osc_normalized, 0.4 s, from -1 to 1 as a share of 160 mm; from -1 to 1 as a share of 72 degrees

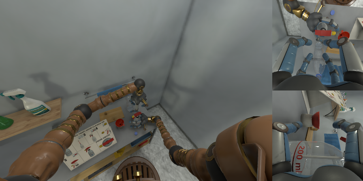R 565 -25 85, 18 98 -7, 72 -9 69, 140, tips 0 -80 179, 80 0 179, 0 80 179, -80 0 179. L 595 -101 311, 5 1 -100, -94 35 -4, 60, tips 0 40 179, 40 0 179, 0 -40 179, -40 0 179. Base. Camera 116 -13 1038, 67 -9 -74, -14 -99 0

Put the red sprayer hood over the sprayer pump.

[-0.019, -0.098, 0.020, 0.000, 0.000, 0.000, -0.44, 0.000, 0.000, 0.000, 0.000, 0.000, 0.000, 0.000, 0.000, 0.000, 0.000, 0.000, 0.000, 0.038, -0.009, 0.052, 0.000, 0.000, 0.000, 0.39, 0.000, 0.000, 0.000, 0.000, 0.000, 0.000, 0.000, 0.000, 0.000, 0.000, 0.000, 0.000, 0.000, 0.000, 0.000]
